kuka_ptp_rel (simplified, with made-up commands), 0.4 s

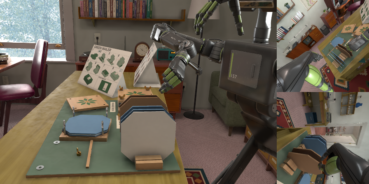R joints 110 38 -103 127 44 -57 23, 485 -40 215, 70 -18 -69, 30 95 6, 2, tips 15 35 124, 16 59 125, 7 44 74, -10 40 66, -21 39 59. L joints 114 41 -56 82 96 -105 14, 461 203 460, 0 0 -100, -83 56 0, 96, tips 15 12 123, 21 -106 124, 4 -106 125, -13 -107 122, -28 -104 102. Torso joints 395. Base. Camera 998 764 508, -43 -85 -31, -90 44 2

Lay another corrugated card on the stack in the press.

R: PTP_REL {A1 -2.15, A2 0.19, A3 -1.00, A4 -2.77, A5 -1.31, A6 2.50, A7 -1.49}
L: PTP_REL {A1 -0.01, A2 -0.02, A3 -0.02, A4 -0.05, A5 -0.02, A6 0.01, A7 -0.03}
